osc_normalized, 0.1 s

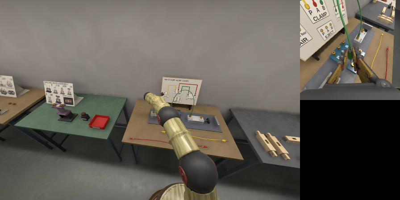R 800 39 222, 23 -76 -60, -89 -42 18, 15. Base. Camera 65 200 956, 74 4 -67, 5 -100 0

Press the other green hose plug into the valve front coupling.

[0.066, -0.095, -0.005, -0.087, -0.061, 0.011, 1.00, 0.000, 0.000, 0.000]
